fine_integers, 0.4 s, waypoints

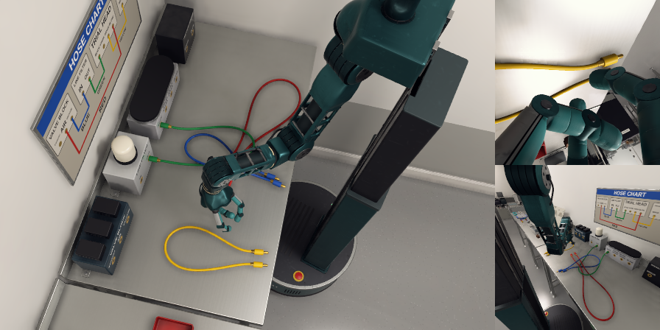R 204 344 85, -51 18 -84, -84 12 53, 32, tips 0 30 106, 19 11 152, -19 11 153. Base. Camera 5 755 1440, 16 -40 -90, -88 -47 5
20402,34351,8464,17749,-21233,-6993,3240,0,2951,10637,1919,1108,15204,-1890,1091,15252,0,0,0

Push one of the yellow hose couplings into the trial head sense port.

13915,36679,6988,21018,-15787,-5174,3245,0,2945,10638,1904,1115,15208,-1908,1117,15236,-8,0,2
